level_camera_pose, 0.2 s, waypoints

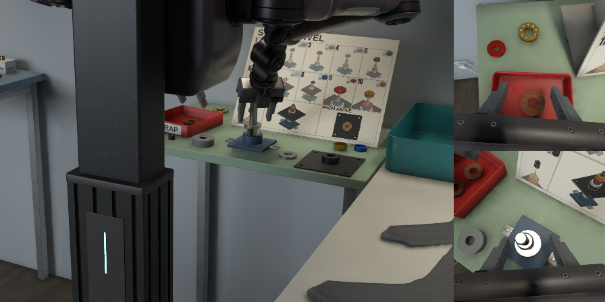R 85 480 1726, -10 85 52, 98 0 19, 64. L -84 493 1920, 31 85 42, 80 0 -60, 68. Base. Camera 560, 1 32 95, 100 -3 0
R521620682490585552598500519064 L479623730531585542580500440068 B500500500

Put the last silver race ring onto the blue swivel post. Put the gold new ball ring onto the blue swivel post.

R535620666477585547589500545064 L491623752529585544584500445068
